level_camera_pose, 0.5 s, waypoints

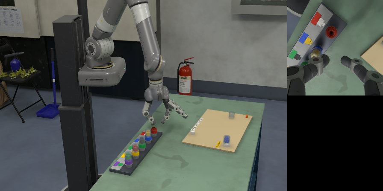R 44 778 1640, 4 100 1, 97 -4 22, 23, tips 0 -24 176, 30 125 157, 0 22 178, -30 125 157. Base. Camera 1718, -1 37 93, 100 3 0
R511695660504600501597496522023t500500500i500500500m500500500r500500500 B500500500

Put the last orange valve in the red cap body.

R551695679503600500597497522023
